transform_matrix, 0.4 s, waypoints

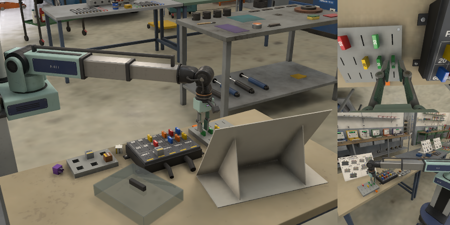R 625 -598 58, -1 0 -100, -100 2 1, 20. Base. Camera -210 -1816 812, 44 79 -42, 87 -49 -2
matrix: -0.019 -1.000 -0.006 0.625 -1.000 0.019 0.001 -0.598 -0.001 0.006 -1.000 0.058; gripper: 0.020
base: 0.000 0.000 0.000

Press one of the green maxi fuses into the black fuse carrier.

matrix: -0.019 -1.000 -0.001 0.626 -1.000 0.019 0.000 -0.598 0.000 0.001 -1.000 0.041
